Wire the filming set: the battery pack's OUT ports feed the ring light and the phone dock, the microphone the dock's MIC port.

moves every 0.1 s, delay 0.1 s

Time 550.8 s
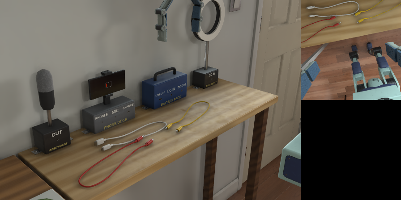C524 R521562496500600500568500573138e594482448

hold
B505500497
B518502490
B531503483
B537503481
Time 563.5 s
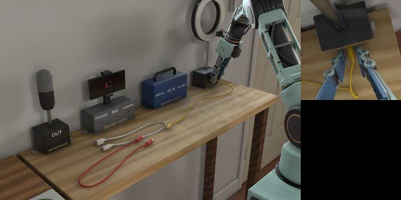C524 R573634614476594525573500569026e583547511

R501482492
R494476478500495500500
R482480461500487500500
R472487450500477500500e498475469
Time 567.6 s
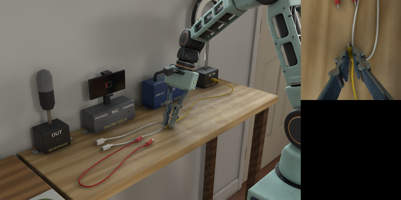C524 R516642523473593476414488550011e578527481

R507480509499503499500
R510474516499514499500
R513476520499526499500
R514482522499531499500
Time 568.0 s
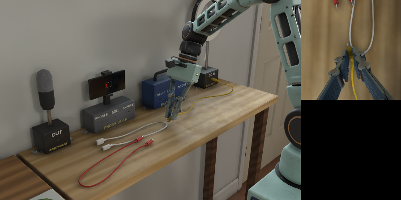C524 R519635527472593478419489558011e581525479

R514488523499533498500
R514493523498533498500
R514495523498532499500
R515497523498532499500
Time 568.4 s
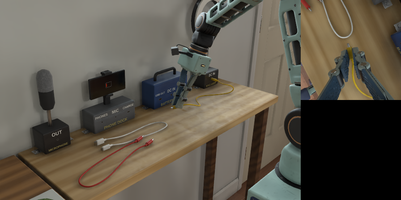C524 R526628538466594493461493592011e586522473

R515499523498532499500
R514500523499533499500
R515501524499533499500
R515502524498532500500e496499497
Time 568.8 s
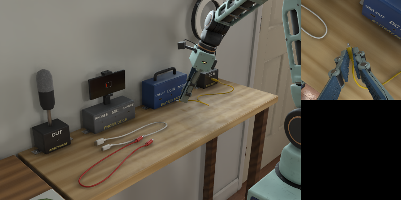C524 R532628546466594505503496600011e587521471

R515504523498533501500
R514505523499533500500
R514506525499532500500
R511508530499525501500
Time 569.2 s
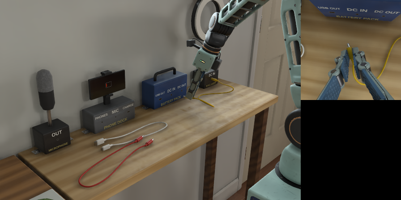C524 R539629556471594518550499587011e585521471

R506510532499517501500
R500510528500510500500
R495508519
R495504510
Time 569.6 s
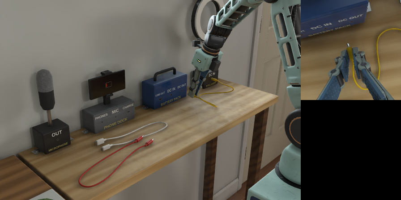C524 R542633569476594524572501570011e580525478

hold
hold
hold
R497499507499502500500
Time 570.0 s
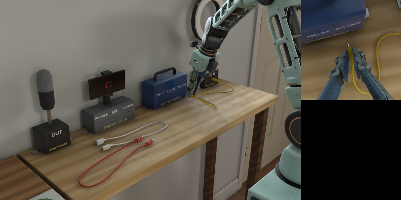C524 R541634572476594525572500569011e578526480

R495498514499504499500
R494499515499503499500
R494499512
R496500508
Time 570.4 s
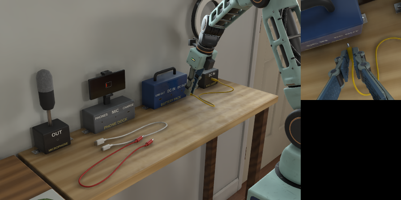C524 R539634576478594524575500566011e575528483

R496500505
R496500504
R496500504
R497500503
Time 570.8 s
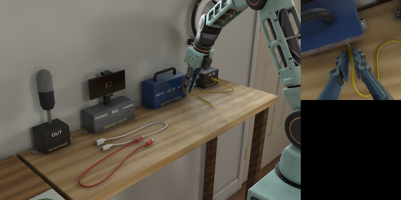C524 R538634579478594525575500566011e574530485

R497500503
R497500503
hold
hold
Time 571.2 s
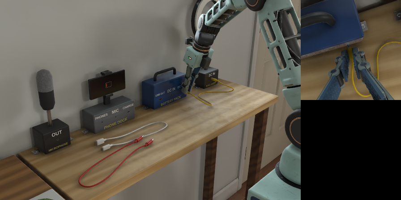C524 R537634579478595524575500566011e573531486

R496500504
R494500506
R492500508
R491500509
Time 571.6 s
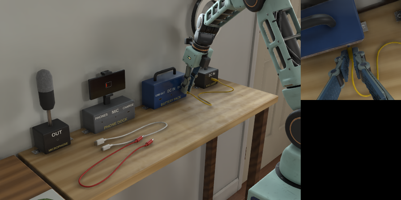C524 R537634580479595523575500566011e573531486

hold
hold
R498499502
R501499498
